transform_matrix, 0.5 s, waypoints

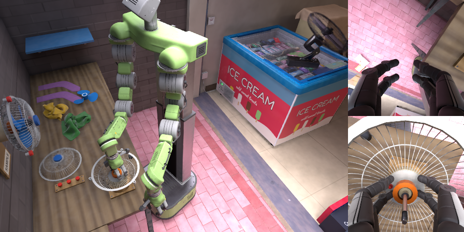R 433 128 116, -5 1 -100, 8 100 0, 50, tips 19 -33 146, 18 33 147, -18 30 145, -18 -33 145. L 417 423 122, -1 0 -100, 13 -99 0, 30, tips 18 23 147, 18 -23 147, -18 -23 146, -18 23 147. Base. Camera 713 862 1196, -51 -53 -68, -73 69 0
right matrix: -0.995 0.082 -0.051 0.433 0.081 0.997 0.006 0.128 0.052 0.001 -0.999 0.116; gripper: 0.050; thumb: 0.019 -0.033 0.146; index: 0.018 0.033 0.147; middle: -0.018 0.030 0.145; ring: -0.018 -0.033 0.145
left matrix: 0.991 0.130 -0.011 0.417 0.130 -0.992 -0.004 0.423 -0.011 0.003 -1.000 0.122; gripper: 0.030; thumb: 0.018 0.023 0.147; index: 0.018 -0.023 0.147; middle: -0.018 -0.023 0.146; ring: -0.018 0.023 0.147
base: 0.000 0.000 0.000

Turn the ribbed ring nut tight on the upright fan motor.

right matrix: -0.995 0.080 -0.055 0.423 0.080 0.997 0.007 0.129 0.055 0.003 -0.998 0.114; middle: -0.018 0.027 0.145; ring: -0.018 -0.018 0.143
left matrix: 0.991 0.130 -0.001 0.410 0.130 -0.991 -0.005 0.423 -0.002 0.005 -1.000 0.125; middle: -0.018 -0.023 0.147
base: -0.002 0.000 0.002
